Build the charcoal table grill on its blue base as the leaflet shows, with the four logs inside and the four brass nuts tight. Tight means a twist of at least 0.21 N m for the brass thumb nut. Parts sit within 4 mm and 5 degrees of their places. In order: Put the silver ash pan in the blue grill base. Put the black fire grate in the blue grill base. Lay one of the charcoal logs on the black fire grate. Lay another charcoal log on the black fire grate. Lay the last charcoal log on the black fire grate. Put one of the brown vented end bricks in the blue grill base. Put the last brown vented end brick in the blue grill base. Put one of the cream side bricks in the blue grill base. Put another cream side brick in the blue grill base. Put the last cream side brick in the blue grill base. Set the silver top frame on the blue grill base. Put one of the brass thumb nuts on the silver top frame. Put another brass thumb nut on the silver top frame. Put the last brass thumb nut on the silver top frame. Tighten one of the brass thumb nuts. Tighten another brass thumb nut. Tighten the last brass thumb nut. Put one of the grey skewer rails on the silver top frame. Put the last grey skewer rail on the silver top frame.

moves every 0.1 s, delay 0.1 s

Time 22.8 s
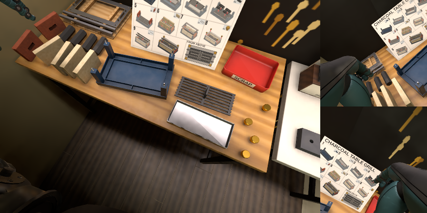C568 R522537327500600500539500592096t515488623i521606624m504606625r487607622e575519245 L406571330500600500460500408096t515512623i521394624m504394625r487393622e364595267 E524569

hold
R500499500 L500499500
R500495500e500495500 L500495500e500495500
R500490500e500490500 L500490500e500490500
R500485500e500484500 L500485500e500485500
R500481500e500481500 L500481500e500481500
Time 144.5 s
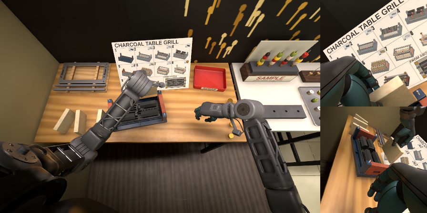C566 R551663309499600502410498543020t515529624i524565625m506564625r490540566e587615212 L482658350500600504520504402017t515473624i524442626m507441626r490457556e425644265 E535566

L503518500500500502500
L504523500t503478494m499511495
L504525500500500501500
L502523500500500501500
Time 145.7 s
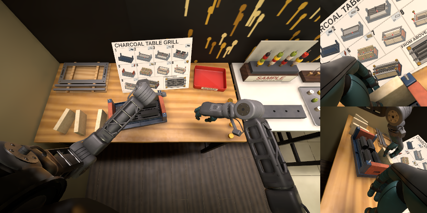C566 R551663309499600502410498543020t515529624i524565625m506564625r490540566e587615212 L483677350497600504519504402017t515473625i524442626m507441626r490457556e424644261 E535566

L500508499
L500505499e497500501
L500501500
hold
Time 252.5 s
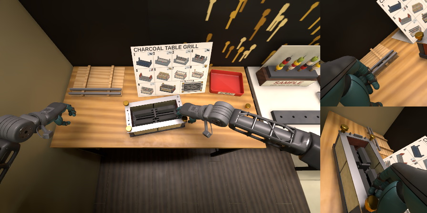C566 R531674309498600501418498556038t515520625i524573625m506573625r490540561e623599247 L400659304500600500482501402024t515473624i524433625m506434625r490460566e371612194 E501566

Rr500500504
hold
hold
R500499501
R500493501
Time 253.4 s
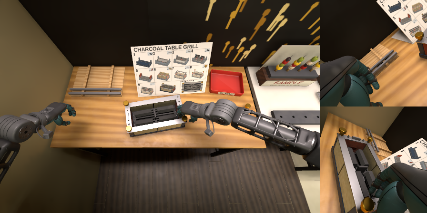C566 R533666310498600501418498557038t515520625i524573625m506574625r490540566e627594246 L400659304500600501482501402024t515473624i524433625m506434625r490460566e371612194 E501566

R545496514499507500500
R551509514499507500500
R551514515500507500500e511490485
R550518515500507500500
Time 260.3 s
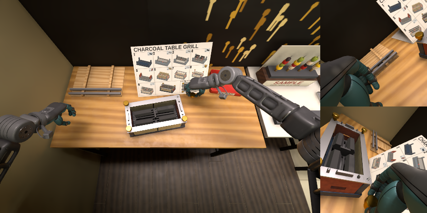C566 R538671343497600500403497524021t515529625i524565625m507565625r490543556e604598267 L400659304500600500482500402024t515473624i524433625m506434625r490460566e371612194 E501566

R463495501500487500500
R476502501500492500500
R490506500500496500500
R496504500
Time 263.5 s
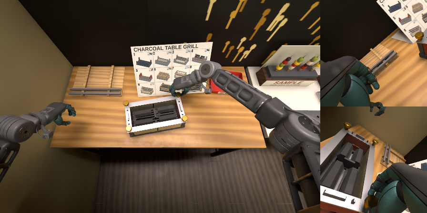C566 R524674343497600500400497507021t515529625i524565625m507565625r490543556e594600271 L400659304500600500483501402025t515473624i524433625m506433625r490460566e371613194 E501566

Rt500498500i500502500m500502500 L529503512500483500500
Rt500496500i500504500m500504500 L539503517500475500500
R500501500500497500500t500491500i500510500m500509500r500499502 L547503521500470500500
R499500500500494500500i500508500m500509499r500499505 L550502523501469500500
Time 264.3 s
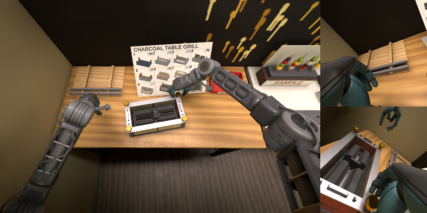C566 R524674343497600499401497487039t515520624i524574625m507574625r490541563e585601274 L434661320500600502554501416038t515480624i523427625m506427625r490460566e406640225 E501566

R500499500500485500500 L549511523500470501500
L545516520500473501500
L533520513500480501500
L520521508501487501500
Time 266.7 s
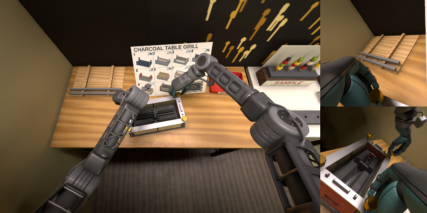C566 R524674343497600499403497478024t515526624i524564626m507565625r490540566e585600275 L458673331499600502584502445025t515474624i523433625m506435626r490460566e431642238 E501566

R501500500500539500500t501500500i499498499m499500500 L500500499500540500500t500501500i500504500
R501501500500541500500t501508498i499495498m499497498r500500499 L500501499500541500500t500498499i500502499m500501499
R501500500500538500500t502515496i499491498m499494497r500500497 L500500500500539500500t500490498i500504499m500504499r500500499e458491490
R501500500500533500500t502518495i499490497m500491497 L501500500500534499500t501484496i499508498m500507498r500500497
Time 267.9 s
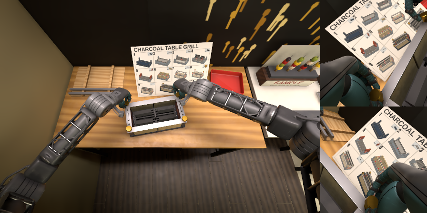C566 R524674343499600501465498594020t514528624i524562626m506564625r490541558e602601266 L458674330501600502453503412021t515471624i524436626m506436625r490459558e391626236 E501566

R500500500500545499500r500501499 L500500499500545499500t501486496r500499498
R501500500500545499500e468515508 L500501500500546499500t501484495i499508497m500507497
R500500499500547499500 L500501500500548500500t501482495i498510497m500508497r500499499
R500500500500550499500i498489496r499501499 L501500500500550500500m500509497r500499499
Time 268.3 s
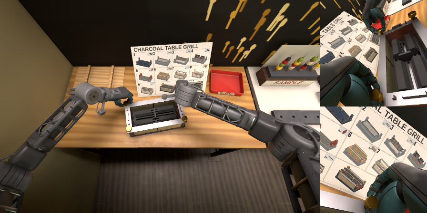C566 R524674343500600502529498596020t515527624i524562626m506563625r490542556e590609269 L458674330503600501409503459020t516471624i524436625m506436625r490458556e390619246 E501566

R500500500499551500500e450510510 L501500500499551500500t501482494
R500500500499551500500 L501501500499552500500
R500500500499551499500 L501501500500552500500
R499500499499549499500 L501500499500551500500e539479539
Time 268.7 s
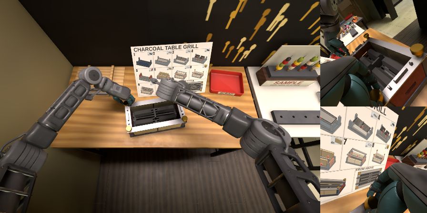C566 R524674344501600501580498560020t514527624i524561625m506563625r489543555e574612271 L458674330503600499403503523020t516471624i524436625m506436625r490457555e400616259 E501566

R499500499500544499500 L500500500500546500500
R499500499500537500500t505518495e456481508 L500500500500538500500
R499500499499522500500 L500500500500522501500
R499499499499508500500 L500500500500508501500
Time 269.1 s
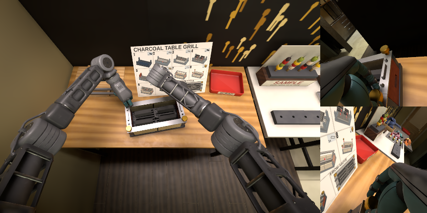C566 R524674344502600500600498496020t514527624i524561625m506563625r489543555e550606274 L458674331503600498440503580020t516472624i524436625m506437625r490457555e417608273 E501566

L500500499t500487497i499507498m500505498
hold
Rt503514497i498492498m500494498 Lt500490497i499505498m500504498
R499500500500499500500t501505499i499497499m500498499 L500500500500499500500t500496499i500502499m500501499
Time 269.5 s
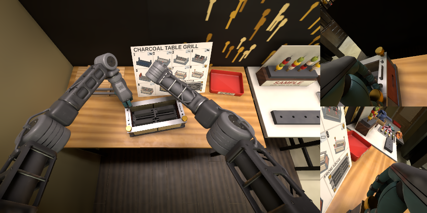C566 R524674343503600499600497493020t515527624i525562625m506563625r489543555e550606274 L458674331502600498443503582021t516472625i524436625m506436625r490457555e417608273 E501566

R499500500500495500500t500499500i500501500m500501500e508498502 L500500500500495500500t500501500i500499500m500499500
R499500500500482500500t500496500i500503500m500503500e526501502 L500500500500482500500t500503500i500497500m500497500
R500500500500467500500t500495500i500504500m500504500 L500501500500468500500t500504500i500495500m500495500
R500501499500457500500i500506499m500506499r500498504 L499501499499457500500t500504500i500494500m500495500r500502505
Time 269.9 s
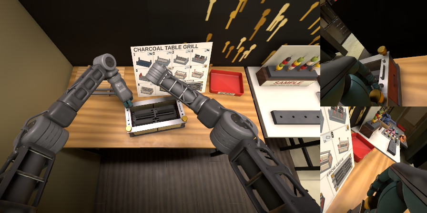C566 R524674344503600500599497511026t515525624i525565626m506566626r489543555e560607275 L458674331502600499429502570026t516475625i524434625m506434625r490457555e411611269 E501566

R501501499499452500500t500499500r500499505e555499497 L499500499500451500500t500502500i500497500r500502507
R501501499499450501500i499503500m500502500r500500506 L500500499500449500500t499500500r500502508
R501500499500450501500t500501500r501499506 L500500500500450499500e462510461
R501499499500451501500 L500500500500450499500r500500503
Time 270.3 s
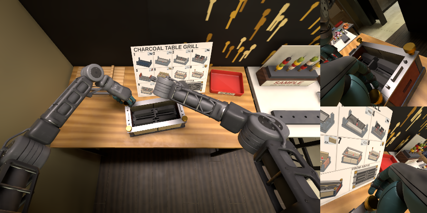C566 R524675343502600501569498572033t515523624i524571625m506571625r489542561e582606273 L458674330502600499400502508033t515477624i524430625m506430625r490460563e395617254 E501566

R500499501500452500500r500499503 L500499500501451500500r500500502
R500499501500454500500 L501500499501453500500e484509469
R500500501500455501500r500500501 L501500499501455499500
R501499501500456501500 L501500500501456499500
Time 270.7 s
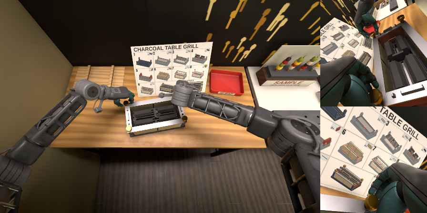C566 R524674343501600502507498600033t515523624i524571625m506571625r490540565e598601269 L458674330502600501418502442032t515477625i524430625m506430625r490460566e387620241 E501566

R501500501499456501500e521480497 L500499501501456500500e509519481
R501499502499459501500 L501500500500459500500
R502499503500466501500 L501500500500466500500
R501499503500472501500 L500500500500472501500
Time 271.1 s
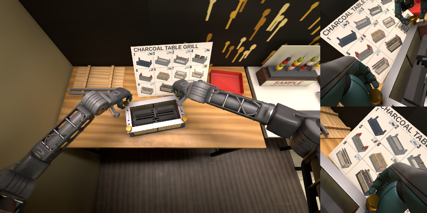C566 R524675342500600501453499588032t515524624i524571625m506571625r490540566e604595268 L458674330503600502460503409032t515477625i524430625m506430625r490460566e390626236 E501566

R500499502500475501500 L500500501500474501500
R500499502500476501500 L500501500500474501500
R501499501500475500500 L500501500500474500500
R500499501500474500500 L501501500500474500500
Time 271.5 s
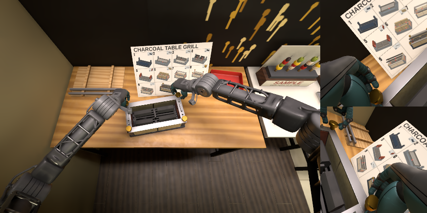C566 R524675343499600501424498565032t515523624i524571625m506571625r490540566e603590270 L458674330501600503498503400032t515477625i524430625m506430625r490460566e399633234 E501566

R499500500500474500500e490522498 L501500500500475501500
R499500500500470501500e483529498 L501500500500471501500
R500501500500463500500 L500500500500464501500
R500500501500459500500 L501500501500460500500
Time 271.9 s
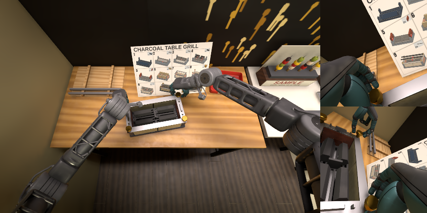C566 R524674343498600500405498530032t515523624i524571625m506571625r490540566e599598270 L458674330500600503537503407032t515477625i524430625m506430625r490460566e410638235 E501566

R500499501500460500500 L501500501499461500500
R500500500500466500500 L500500500499466501500e535500516
R500499500500480500500 L501500499499480501500
hold
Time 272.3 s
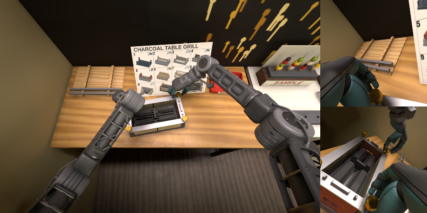C566 R524674343497600499404496472032t515523624i524571625m506571625r490540566e580600276 L458673331499600502582502443032t515477625i524430625m506430625r490460566e428641241 E501566

R501501500500499499500
hold
hold
Rt500504500i500495500m500495500 L500500501t500494500i500505500m500505500
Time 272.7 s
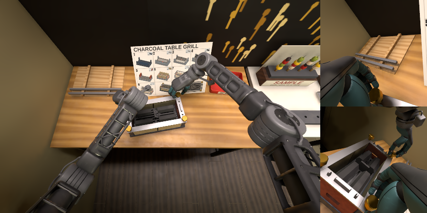C566 R524674343497600499405497470032t515523624i524571625m506571625r490540566e579600277 L458674330499600502584502445032t515477625i524430625m506430625r490460566e428640241 E501566

hold
Rt500504500i500495500m500495500 Lt500495500i500505500m500505500
R500500500500503500500t500503500i500495500m500495500 L500500500500503500500t500500499i500505500m500502500
R500500500500515500500t500499500i500499500m500499500 L499500500500515500500t500498500i500501500m500501500
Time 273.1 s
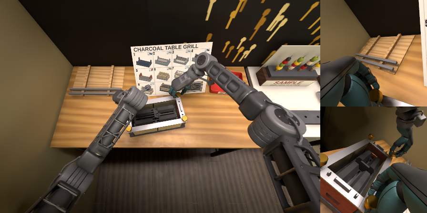C566 R524674343497600499405497470024t515527624i524566626m506566626r490540566e579600277 L458674331499600502583502445024t515473625i524434625m506434625r490460566e428640241 E501566

R500500500500529500500t500507499i499497499m500497499r500500499 L500500499500529500500t501491498i499503499m500503499r500500499
R501500499500538500500t501514496i499494498m500495497r500500497 L500500499500537500500t501483495i499505498m500506497r500500497
R501500500501541500500t502518494i499492497m500492496 L499500500501541500500t501480494i499508497m500509496e455492487
R500500500501539500500t502517495i499492497m499492496r500500497 L499500500501539499500t500482494i499509497r500500497
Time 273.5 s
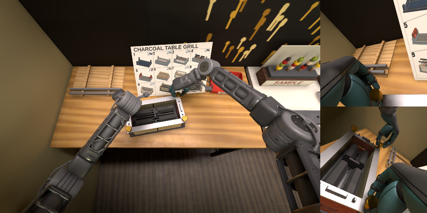C566 R524674343498600499401498512021t514529624i524565625m506565625r490541564e596601270 L458674330499600502553502415021t516471624i524435625m506435625r490460564e413639236 E501566

R500500500501535500500i498490497m499489496r500500497 L499500500500535499500t500482494r500500497
R500500500500531501500 L500500501500531500500
R500500500500529501500t503517495m500490497r500500497 L500500501500529500500r500500497
R500500500500529500500m500491497 L500499500500529499500
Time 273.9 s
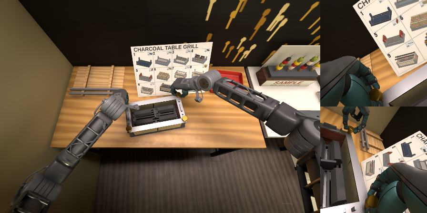C566 R524674343498600501418498558020t515529624i524564625m506564625r490541560e604598267 L458674330500600503507503400021t516471624i524436625m506435625r490460560e400634234 E501566

R500500500500530500500r500501497 L500499500500529499500r500499497e473481503
R500500500500530500500 L500500500500529499500
R500500500500533500500 L500500500500533499500
R500500500500539500500r500501499 L500500500500539499500r500499499
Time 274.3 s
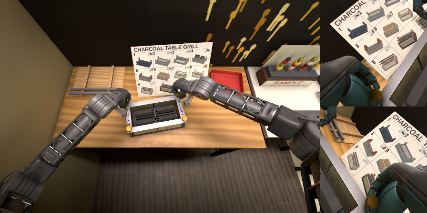C566 R524675343499600501450499586020t515529624i524564625m506565625r490541557e604601265 L458674330502600502464503407020t515471624i524436625m506435625r490459557e390626236 E501566

R500500500501544500500 L500500500500543500500
R500500500501546500500 L501500500500545500500e491475525
R500500500500546500500 L501500500500545499500t501482495r500499499e496473530
R500500501500546499500 L500500501500545499500
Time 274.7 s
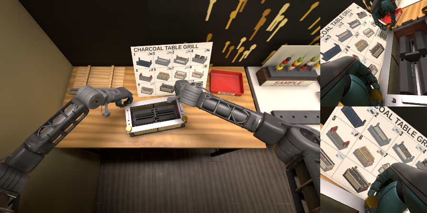C566 R524675343500600502510498599020t515529624i524564625m506564625r490542556e594610266 L458674330502600502416503445021t515471624i524436625m506435625r490458556e386615246 E501566

R500499501500546499500e457511511 L500500501500546499500
R500499500500548499500 L501500500499548500500
R500499501500551499500 L501500500499550500500
R500500501499552500500e443501509 L501500500500552500500
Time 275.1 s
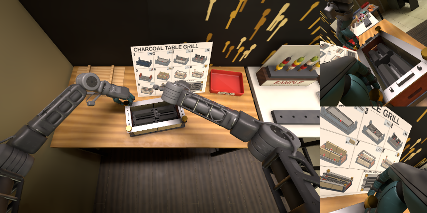C566 R524674343501600502571498571020t515529624i523564625m506564625r490542556e575614270 L458674330503600500400503509020t516471624i524435625m506435625r490457556e396613259 E501566

R500499501499551500500 L501500500500552500500
R500499500500546499500 L501500500499547501500
R500500500500540499500e452481508 L501500500499540501500
R500499500500525499500 L501500499499526501500
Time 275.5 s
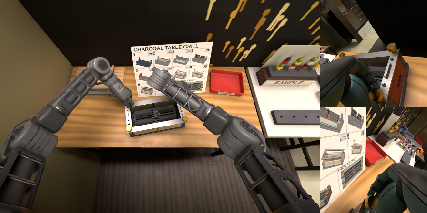C566 R524674343502600500600498509020t515529624i523564625m506564625r490542556e553610273 L458674331502600498430503571020t516471624i524435625m506435625r490457556e414607272 E501566

R500499500500510500500
hold
L501500499500500500500
hold
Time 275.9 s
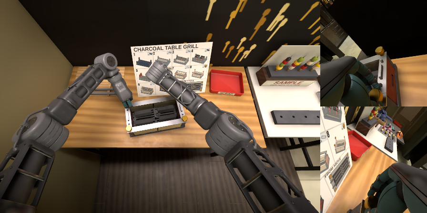C566 R524674343502600500600498493020t515528624i523564625m506564625r490542556e550608274 L458674331502600498442503581021t516471624i524436625m506435625r490457556e416606274 E501566

Rt502515496i499493498m500493497r500501499 Lt499485495i498507498m500507497
Rt501506499i500497500m500497499r500501500 L501500499500499500500t500493498i499503499m500503499
R500499500500497500500t500499500i500501500m500501500r500499500e504498503 L501500499500497500500t500501500i500499500m500499500
R500499500500485500500t500497500i500503500m500503500r500499501e522500503 L500500499500485500500t500502500i501497500m500497500
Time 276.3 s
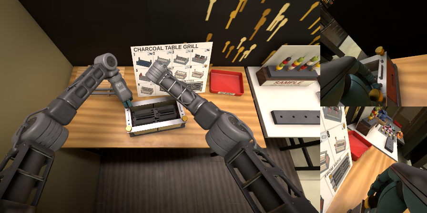C566 R524674343502600500600498494022t515528624i524565626m506565625r490543556e551608274 L458674331502600498441502581022t516472624i524435625m506435625r490457556e415607273 E501566

R500500500500470500500t500496500i500504500m500504500 L500500500500470500500t500504500i501495500m500495500e471508484
R501501499499458500500 L499501499499459500500i500496500m500497500
R500501499499452500500i500502500m500503500r500500501 L500500499500453500500i500499500
R501501499500450500500i500502500r500499505 L500500499500450500500i499500500m500499500r500502504
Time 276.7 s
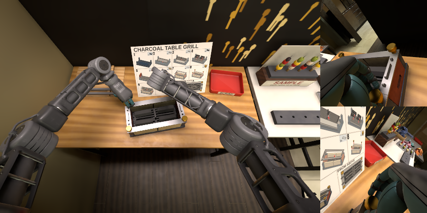C566 R524674344502600500595498531029t515524624i524568626m506569626r490542557e564609274 L458675330502600499416502554030t515476624i525431625m506431625r490457556e406610267 E501566

R500501498500450500500r500499505 L499500500500449499500i499500500r500503506e459507463
R500500499500450500500r500499506 L500500500501450499500i500499500r500502508
R500499501500451501500r500499505 L500500500501451499500
R501500500500454501500e541485491 L501500499501454499500r500500504e485513467
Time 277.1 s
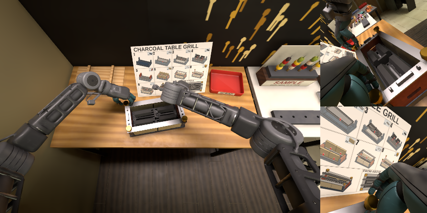C566 R524674343502600502542498591031t515524624i524570626m506570625r490541563e590607269 L458674330502600500403502476031t515476624i524430625m506430625r490460563e387613250 E501566

R501499501500456501500 L501499500501456499500
R501499501499457501500 L501500500500457500500e499517477
R500499502499457501500 L500499501501457500500i499500500
R501499502500458501500e516477501 L501500500501458500500
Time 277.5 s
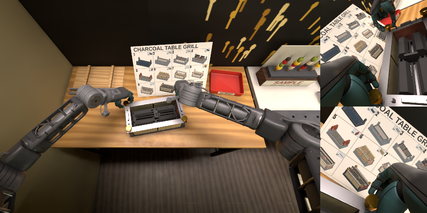C566 R524675343501600501478499598032t515524624i524570626m506570625r490540566e602600267 L458674330502600501436502423032t515476624i524430625m506430625r490460566e386620240 E501566

R501499502500463501500 L501500500501463500500
R501498503500470501500 L500500501500469500500
R500499502500473501500 L500501500500472501500
R500499502500474501500 L500500500500473501500
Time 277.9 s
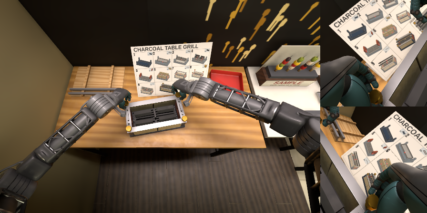C566 R524675343499600501433499575031t515524624i524570626m506570625r490540566e604593269 L458674330502600503482503402032t515476624i523430625m506430625r490460566e393628236 E501566

R501499502500473500500 L501500500500473501500
R500499502500473500500 L500500500500473501500
R500500501500472500500e487519500 L501501500500473500500
R499500500500468501500e480527499 L501501500499470500500
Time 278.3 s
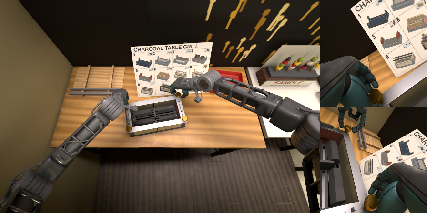C566 R525674343498600501410498544031t515524624i524570626m506570625r490540566e600596270 L458674330501600503522503402032t515476624i523430625m506430625r490460566e403635236 E501566

R500501500500462500500e468526504 L500501500499463501500
R500500500500459500500 L501500500500459501500
R499500500500460500500 L501500500500461501500
R500500501500467500500 L501500500500468501500
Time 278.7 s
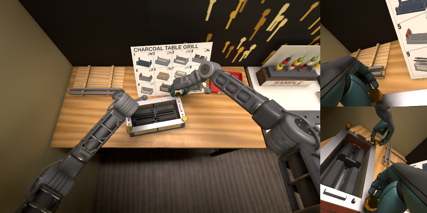C566 R524673343497600500400497500031t515524624i524570626m506570625r490540566e589602270 L458673331500600503562502421032t515476624i523430625m506430625r490460566e414637241 E501566

R500500501500481499500 L500500500500482501500
R500499500
R500500499500499499500 L500500500499499500500
hold
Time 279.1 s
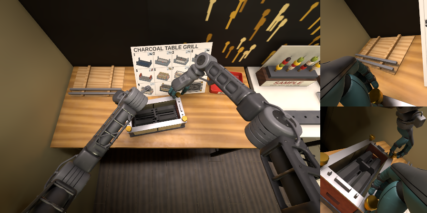C566 R524673343497600499405497469031t515524624i524570626m506570625r490540566e577600275 L458673331499600502582503443032t515476624i523430625m506430625r490460566e424638244 E501566

hold
Rt500504500i500494500m500495500 Lt500495500i500503500m500504500
L499500500500501500500
R500500501500501500500t500504500i500494500m500495500 Lt500495500i500503500m500504500
